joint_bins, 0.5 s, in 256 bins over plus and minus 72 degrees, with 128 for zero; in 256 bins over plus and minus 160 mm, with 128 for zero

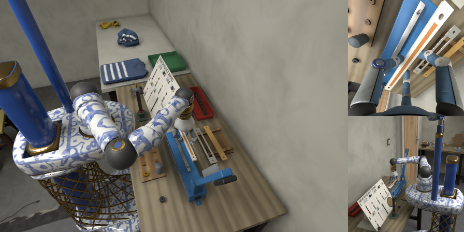R joints 78 92 92 119 -92 92 41, 435 -138 896, 1 -1 -100, 100 0 1, 40, tips 0 -13 147, 30 19 148, -30 19 148. Torso joints 584. Base. Camera 219 -726 1642, 20 70 -69, 95 -30 -2

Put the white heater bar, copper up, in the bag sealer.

131 128 129 131 128 129 129 46 128 128 128 128 128 128 128 128 128 129 128 128 128
